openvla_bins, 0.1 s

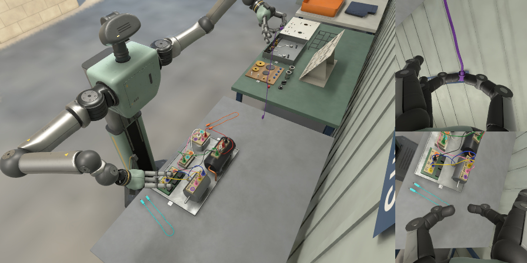R -188 216 1047, 52 30 80, 86 -22 -47, 22, tips 0 -20 129, 23 103 129, 0 19 131, -23 102 129. L 393 -484 1189, 59 77 -24, 80 -59 6, 6, tips 0 14 129, 23 -78 145, 0 -10 130, -23 -77 145. Base. Camera 1247, -4 -66 -75

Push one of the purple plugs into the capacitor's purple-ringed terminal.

128 128 128 128 128 128 44 128 128 128 128 128 128 128 128 128 128 128 128 126 135 130 125 119 134 0 128 129 129 128 128 128 128 126 129 128 128 128 128 128 128
